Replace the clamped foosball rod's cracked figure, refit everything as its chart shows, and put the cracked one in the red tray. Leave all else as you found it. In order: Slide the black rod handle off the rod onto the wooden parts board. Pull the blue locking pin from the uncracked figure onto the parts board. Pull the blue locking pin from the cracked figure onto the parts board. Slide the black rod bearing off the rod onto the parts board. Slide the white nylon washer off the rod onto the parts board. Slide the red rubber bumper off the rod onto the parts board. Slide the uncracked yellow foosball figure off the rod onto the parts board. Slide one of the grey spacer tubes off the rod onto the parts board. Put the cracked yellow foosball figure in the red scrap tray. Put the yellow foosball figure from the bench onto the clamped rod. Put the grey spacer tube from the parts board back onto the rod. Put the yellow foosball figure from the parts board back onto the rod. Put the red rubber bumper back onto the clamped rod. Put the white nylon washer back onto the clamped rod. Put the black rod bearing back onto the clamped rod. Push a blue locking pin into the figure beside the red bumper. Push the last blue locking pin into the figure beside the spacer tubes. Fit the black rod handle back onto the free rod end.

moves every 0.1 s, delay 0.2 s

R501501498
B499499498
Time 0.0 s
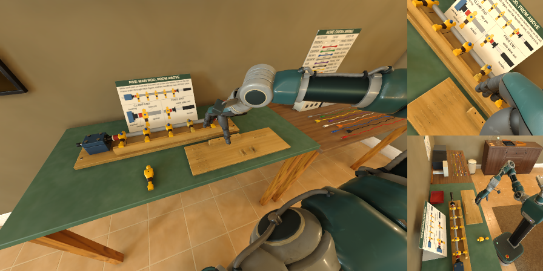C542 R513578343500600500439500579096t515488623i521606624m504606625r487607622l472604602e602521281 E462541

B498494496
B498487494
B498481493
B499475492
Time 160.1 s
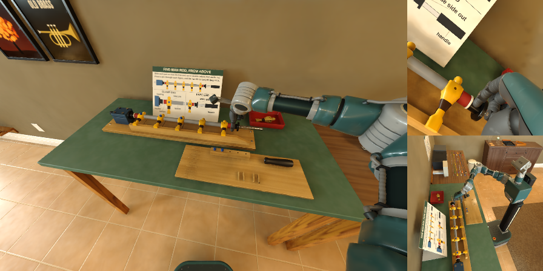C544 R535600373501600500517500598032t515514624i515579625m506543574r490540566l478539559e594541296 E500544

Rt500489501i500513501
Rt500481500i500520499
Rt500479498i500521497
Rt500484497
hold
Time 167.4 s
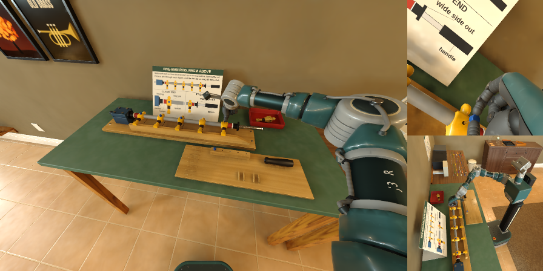C544 R529605388501600500518500598001t517534606i519557608m506544565r490542557l479542552e582544304 E500544

R499504498
R499505499
R499504499
R499504499
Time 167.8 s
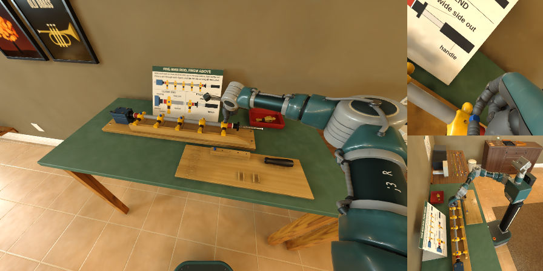C544 R530607388501600500518500598001t517534606i519557608m506544565r490542557l479542552e582545304 E500544

hold
Rt501504498i501495497m500500499
Ri501494497m500501499r500501499
Rt500505498i501493496l500500499
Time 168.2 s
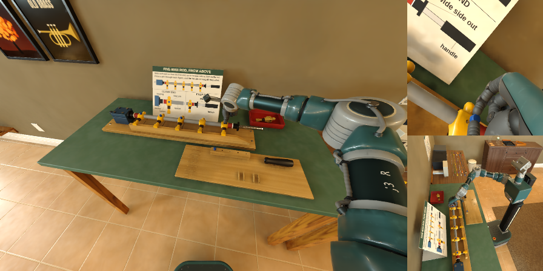C544 R530608389501600500518500598002t517534606i519557608m506544565r490542557l479542552e582546305 E500544

Rt501511495i502488493l500499500
R499502498t502517490i504482488m500500501r500500501
R499505498t502519489i504480487m500499500r499500500
R499508499t503520488i505480486m500500499l500501500
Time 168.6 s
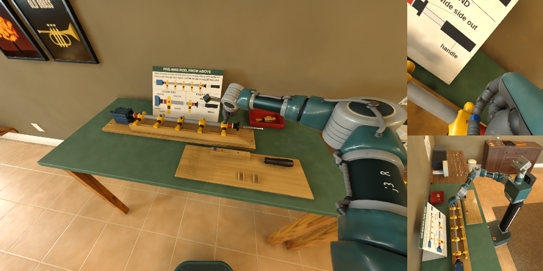C544 R530608389501600500518500598002t517534606i519558608m506545564r490543556l478541551e582546305 E500544

R499511499
R499512498r500500499
R499516498
R499519499
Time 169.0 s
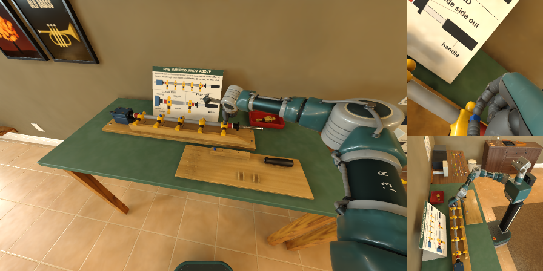C544 R530610389501600501518499598002t518534606i518557608m506545563r489543557l478542551e582547305 E500544

R499515499
R499514499
R499511499
R499505499e500499500
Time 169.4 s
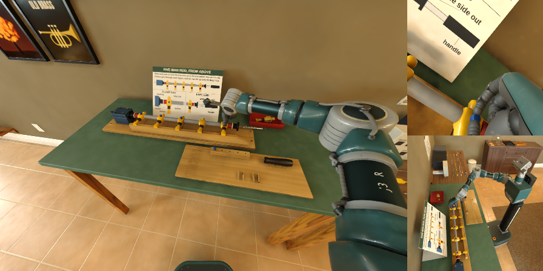C544 R529612390500600501518499598002t518534605i518558608m506545563r490543556l478542551e582548306 E500544

R499502499e499495500
R499502498e500499500
Re500501500
hold
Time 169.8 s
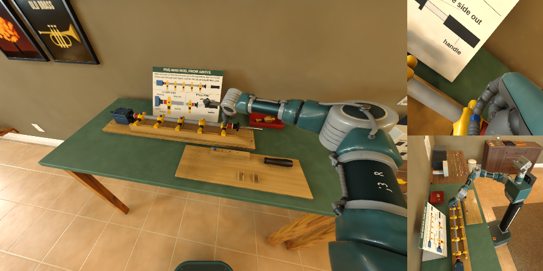C544 R529612389501600500518500598002t518534606i518557608m506545563r490543556l478542551e581547306 E500544

hold
Rt501511495i502489494
Rt500500499i500499500
Rt500499500i500501500
Rt500498500i500502500
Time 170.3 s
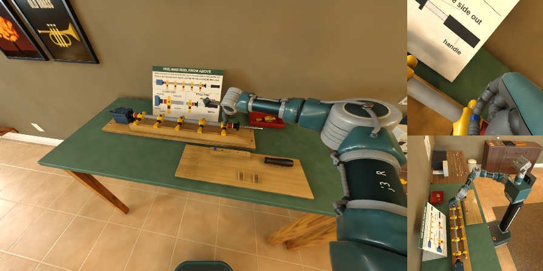C544 R530611389501600500518500598002t518534606i518557608m506545563r490543556l478542551e582546305 E500544

Rt500497501i500503500
Rt500496500i499503500
Rt500493501i499509500m500499504r500499502l501498502
R500500499t500493501i499509500m500499506r500498506l500499502
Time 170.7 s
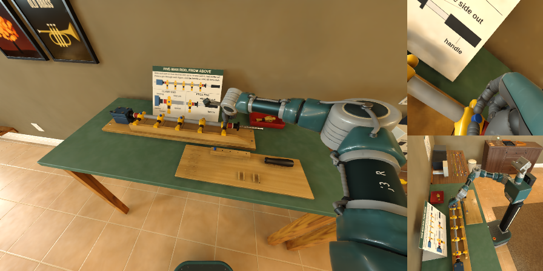C544 R529612389501600500518500598005t518532606i518559608m506545563r490543556l478542551e582547305 E500544

Rt500498501i499508500m500500506r500499505l501498505
Ri500502500m500500506
R499494498i500498500m500500505r500500502
R498485498m500499504r500500502l500500502
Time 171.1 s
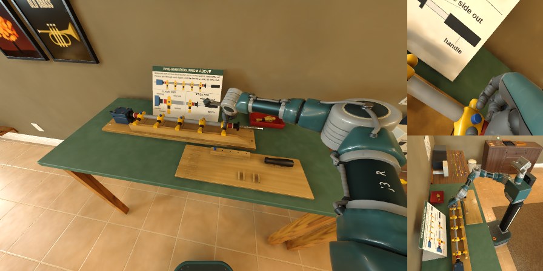C544 R530612389501600500518500598015t517526606i517569608m506544569r490541561l478540555e582547305 E500544

R495481491t500501500r500500502
R491487479r500500502l500500502
R486497467
R483505459l501500502
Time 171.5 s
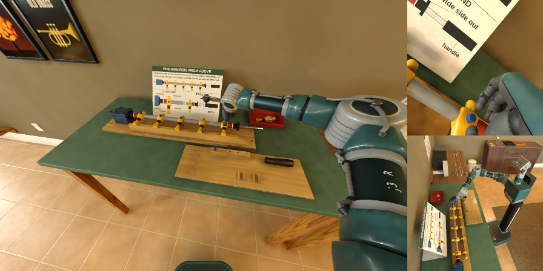C544 R528607386501600500518500598012t518527607i517567608m506543574r490541564l478539558e583544304 E500544

R481509454r500499501e508498495
R480510452e505499497
R481512455r500499501e500501500
R483517461
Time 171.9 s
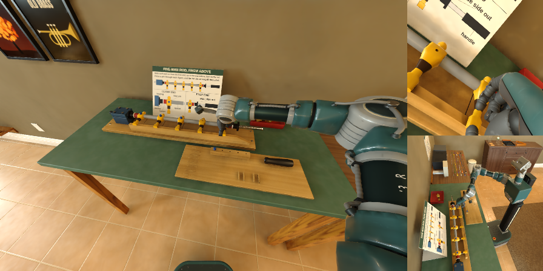C544 R521609368501600501518499598012t517528607i517567608m506543574r490541565l479539560e586544302 E500544

R487520472499500500500
R493522485
R497520494
R499515498
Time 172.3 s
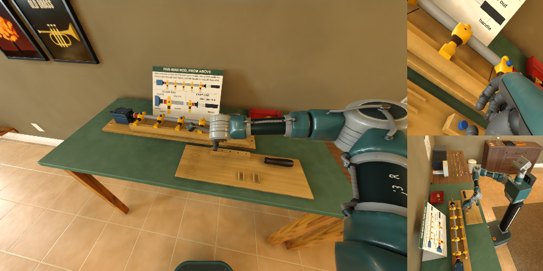C544 R515617354500600500518500598012t517528607i517567608m506543574r490540566l479539560e586546302 E500544

R499509499
hold
hold
hold
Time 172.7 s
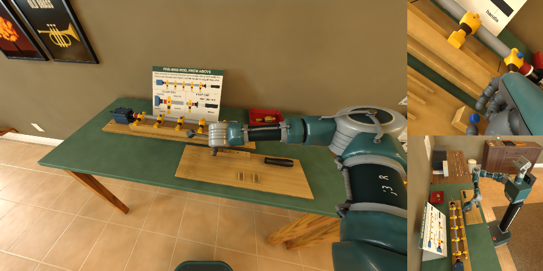C544 R515623353500600500518500598012t517528607i517567608m506543574r490540566l479539560e586550303 E500544

Rt500505500i501495500
hold
Ri500495500
Ri500495500
Ri500495500
Rt500501500i501495500
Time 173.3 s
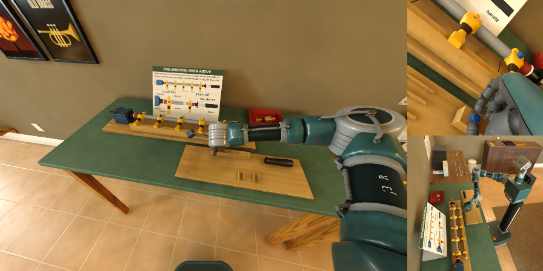C544 R515623353500600500518500598005t517532607i518562608m506543574r490540566l479539560e586550303 E500544

Rt500503500i501495500
Rt500501499i500498499l500500499
Rt501504497i501496497m500500497r500500497l500500497
Rt501507495i501494495
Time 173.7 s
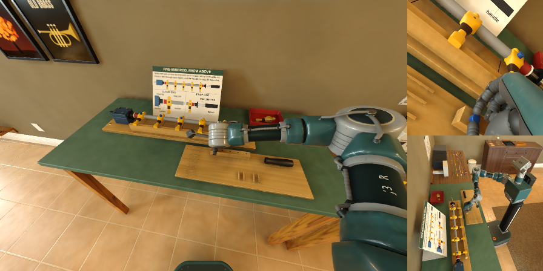C544 R515623353500600500518500598002t517533607i519557609m506543574r490540566l479539560e586550303 E500544

Rt501507496m500500497r500500497l501500497
Rt500508497i501492496m500500497r500500497l501501497
R499496498t500506498i501493497m500500497
R499490499t500503499i501495498m500500497r500500497l500500498
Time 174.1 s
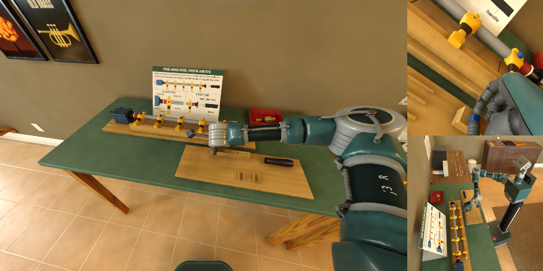C544 R515623353500600500518500598001t518534606i518558608m506543571r490540563l479539557e586550303 E500544

R499485499m500500497r500501497l500500498e502490498
R499482499i501496498m500500497
R498477502m500501498l500501499
R497470507r500502499
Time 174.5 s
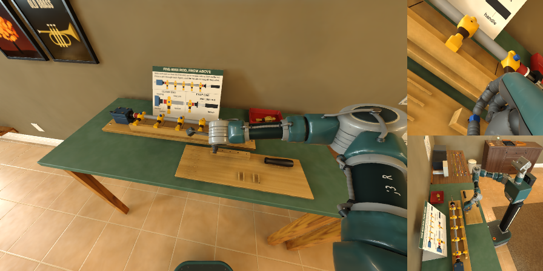C544 R515619353500600500518500598001t517534606i518557608m506543567r490540559l479540554e586547303 E500544

R493470518
R487476531e481488509
R484484541i501495498l500500499
R482487545m500500499
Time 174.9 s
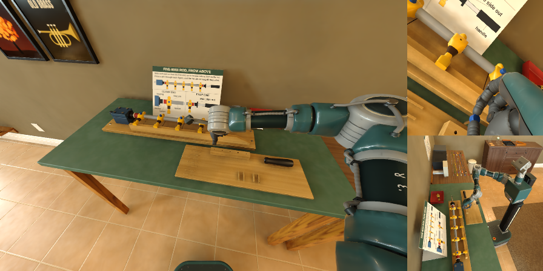C544 R514608357500600500518500598002t517534606i519557608m506544565r490542558l478541553e585542303 E500544

R483489545t501504498i501494497r500500499l500501499
R483489545t501505498e466503514
R484492542t501506498i501493496m500501499r499501499l500501499e466503512
R486495536t501507497i501492495e468505510
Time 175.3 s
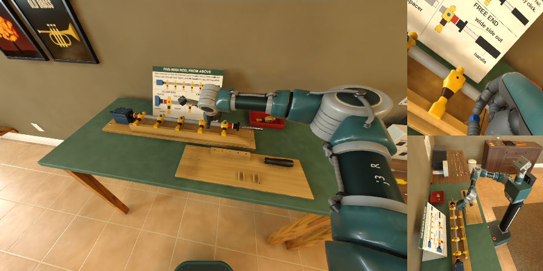C544 R507602376501600499518501598002t518534606i519557608m506544564r490542558l478541552e573541308 E500544

R490502526r500501499e476508507
R494509514m500500499r500500499
R498511504
R499506500t501506497i502493496
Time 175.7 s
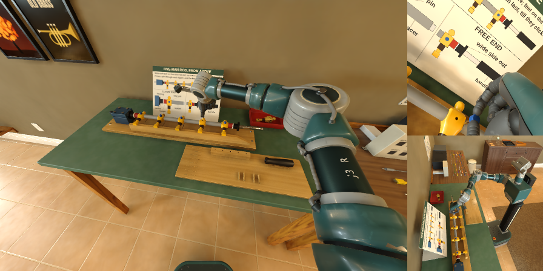C544 R502600392501600499518501598002t518534606i518557608m506545563r490543556l478542551e560543312 E500544

R499501499t500504498i501495497
Rt500503499i501496497m500500501r500500501
Rl501499501
R499501499m500499502r500499501
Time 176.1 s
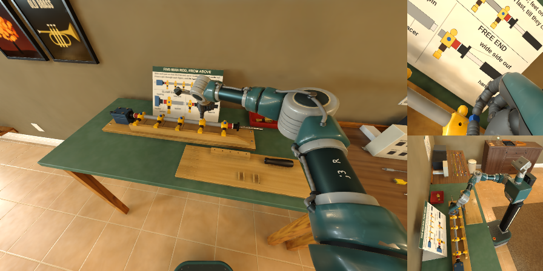C544 R501603394501600500518500598002t518534606i519557608m506545563r490543556l478542551e558545313 E500544

R499504498r500499501
R499506498
R499506499
R499505499
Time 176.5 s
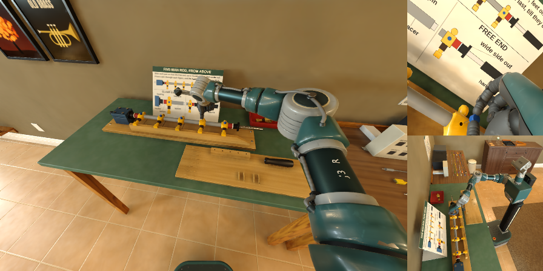C544 R501604394501600500518500598002t518534606i519557608m506544564r490542557l478541552e558545313 E500544

R500503499
R500502498i501495498
R499503498m500501499r500501499
R499504499i501495497
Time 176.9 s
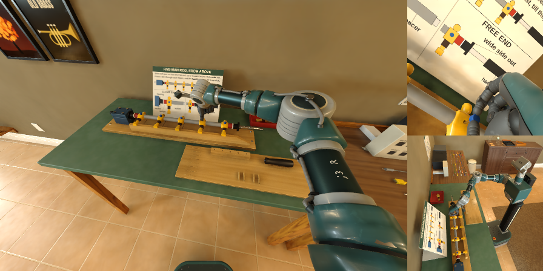C544 R501606394501600500518500598002t518534606i519557608m506544565r490542558l478541552e558547313 E500544

R499505499t501504498l500501499
R499505499t501505498i501494497m500500499r500500499
Ri501493497
Rt501506498i501492496
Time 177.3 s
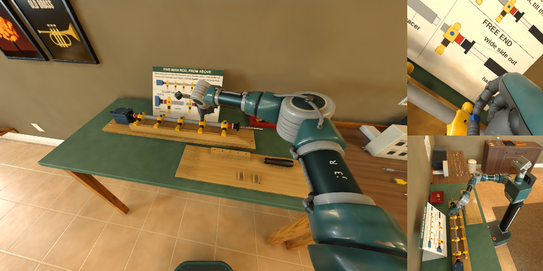C544 R501607394501600500518500598002t518534606i519557608m506545564r490543557l478541552e558547314 E500544

hold
Rt501507497
R499502498t502512494i502487492m500500501l500500501
R499503498t502519489i503481487
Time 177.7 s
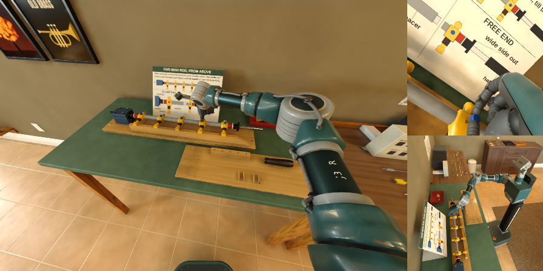C544 R501608394501600500518500598002t518534606i519557608m506545563r490543556l478542551e558548314 E500544

R499505498t503520488i504480486
R499508498t503521488m500500499l501500500
R499511498
R499512498
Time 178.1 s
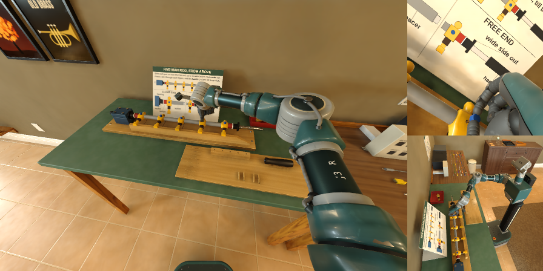C544 R501609394501600500518500598002t518534606i519557608m506545564r490543556l478542552e558548314 E500544

R499515498l500500499
R499518498
R499515498
R499513498
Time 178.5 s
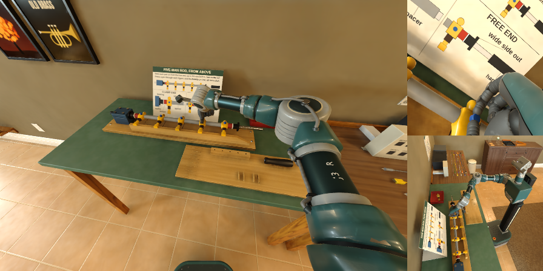C544 R501612394500600501518499598002t518534606i519557608m506545563r490543556l478542551e558550314 E500544

R499510498e497501501
R499504498
R499502498
R499501498
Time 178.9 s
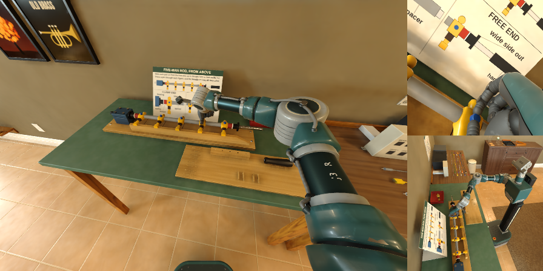C544 R501612395500600501518499598002t518534606i519557607m506545563r490543556l478542551e557550315 E500544

hold
hold
Rt501511494i502489494
Rt500500499i500499500
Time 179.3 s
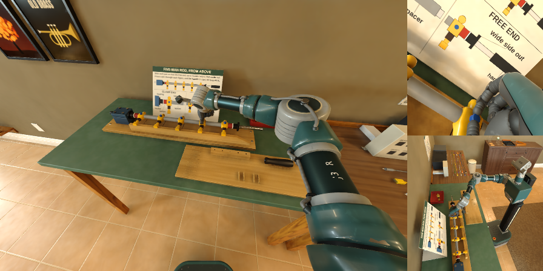C544 R501612394501600500518500598002t518534606i519557608m506545563r490543556l478542551e558549314 E500544

Rt500499500i500501500
R499502498500499500500t500498500i500502500
Rt500497501i500502500
Rt500496501i500503500
Rt500492502i499509500m500499504r500500503l500499503
Rt499492502i498509500m500499506r500499504
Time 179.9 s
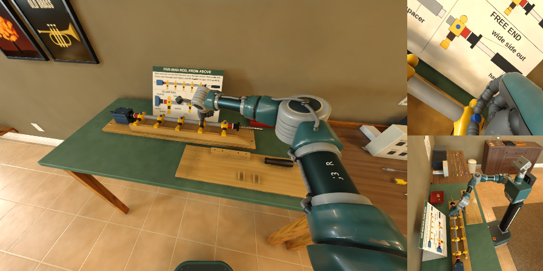C544 R501612394500600500517500599005t518532606i518559607m506545563r490543556l478542551e558549314 E500544

Rt499494501i499508500m500500506r500498507l501498506
Rt499496500i500502500m500500506l501499503
R499495499i500498500m500500505r500501503l500500503
R499485499m500499504r500500502l500500502
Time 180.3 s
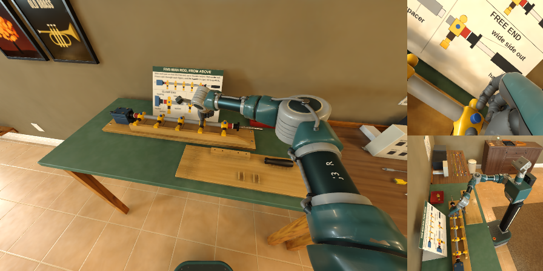C544 R501612394500600500517500599017t517525607i517569607m506544569r490541562l478540555e558549314 E500544

R502474497t500503500r500500502
R507470493t500504500r500499502
R515474488t500504500l500500501
R524486482e527488491
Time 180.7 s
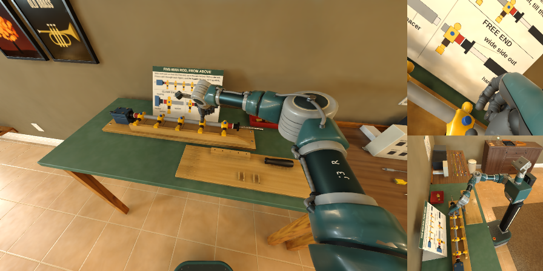C544 R502605393500600500517500598015t517525607i517566608m506543574r490541565l478540558e559547313 E500544

R525494482
R519498485
R509500491l501499501
R502500496
